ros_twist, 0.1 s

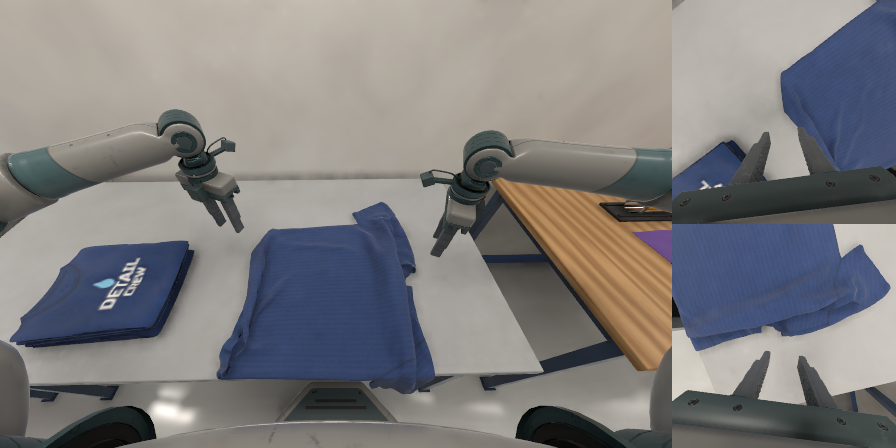R 492 -270 956, 0 0 -100, 93 -38 0, 50. L 548 294 971, 0 0 -100, -37 -93 0, 50. Base. Head 0 48. Camera 134 0 1433, 67 0 -75, 0 -100 0

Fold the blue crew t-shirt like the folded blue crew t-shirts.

right_twist: {linear: {x: 0.050, y: 0.018, z: -0.043}, angular: {x: 0.00, y: 0.03, z: 0.26}}
right_gripper: {position: 0.050}
left_twist: {linear: {x: 0.009, y: -0.009, z: -0.051}, angular: {x: 0.00, y: -0.02, z: -0.70}}
left_gripper: {position: 0.050}
cmd_vel: {linear: {x: 0.000, y: 0.000}, angular: {z: 0.00}}
head: {pan: 0.00, tilt: 0.00}
